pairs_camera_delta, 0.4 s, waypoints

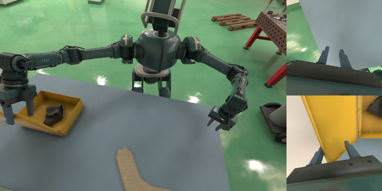R -477 83 515, -15 94 31, 13 -29 95, 65. L 376 165 709, -6 65 76, -79 -49 36, 34. Base. Camera 735, 6 -65 -76

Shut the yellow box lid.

R: position x=+15 y=-66 z=+49 rotation rx=-4.0 ry=-0.4 rz=+0.1 grip=-23 | L: position x=+0 y=+0 z=+0 | base forward=+0 left=+0 turn_left=+0.0
